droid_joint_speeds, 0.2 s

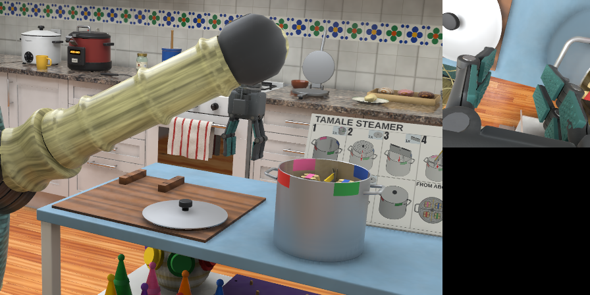R joints 143 53 44 107 -61 -86 26, 666 -346 213, -6 -3 -100, 24 -97 1, 62. Torso joints 486. Camera -543 -1225 566, 77 60 -23, 63 -78 5

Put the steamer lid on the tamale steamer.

[-0.09, -0.20, 0.10, 0.30, 0.00, 0.32, 0.43, 0.45, 0.005]
